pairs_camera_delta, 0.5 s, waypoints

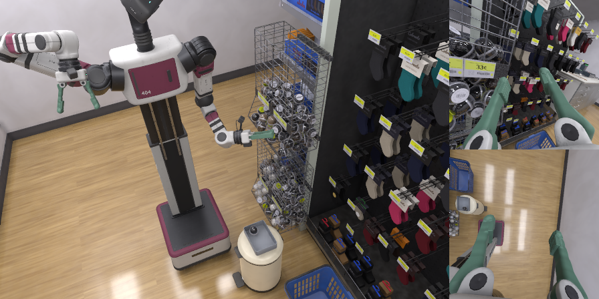R -484 -139 1095, 8 95 30, -98 13 -16, 100. L 197 -68 1429, 97 -9 -21, -19 21 -96, 56. Camera 1990, -9 -72 -69

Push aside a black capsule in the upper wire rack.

R: position x=+0 y=+0 z=+0 | L: position x=+5 y=+8 z=+69 rotation rx=-6.5 ry=-30.0 rz=-14.1
